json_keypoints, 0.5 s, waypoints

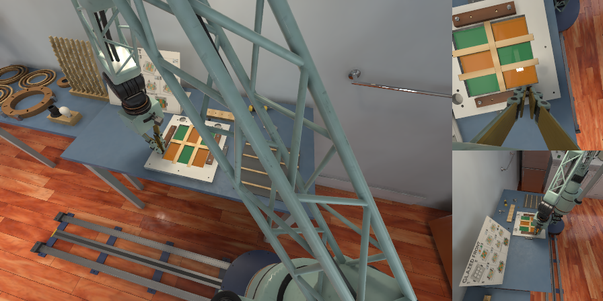R 443 630 911, 0 0 -100, -94 34 0, 9. Base. Camera 49 227 1581, 55 14 -82, 24 -97 0
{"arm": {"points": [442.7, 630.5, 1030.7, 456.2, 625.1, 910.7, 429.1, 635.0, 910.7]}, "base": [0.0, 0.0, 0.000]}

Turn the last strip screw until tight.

{"arm": {"points": [443.4, 630.8, 1030.4, 464.1, 622.7, 910.4, 422.6, 637.9, 910.3]}, "base": [0.1, -0.1, 0.000]}
